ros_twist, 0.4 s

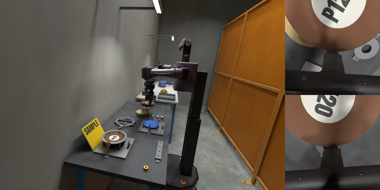R 424 -147 126, 1 -2 -100, 92 40 0, 0. L 358 10 125, -1 2 -100, -92 -40 0, 0. Base. Camera 180 1460 624, 17 -95 -25, -98 -20 7

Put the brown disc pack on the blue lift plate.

right_twist: {linear: {x: -0.056, y: 0.212, z: 0.001}, angular: {x: 0.00, y: 0.00, z: 0.00}}
right_gripper: {position: 0.000}
left_twist: {linear: {x: -0.055, y: 0.212, z: 0.001}, angular: {x: 0.00, y: 0.00, z: 0.00}}
left_gripper: {position: 0.000}
cmd_vel: {linear: {x: 0.000, y: 0.000}, angular: {z: 0.000}}
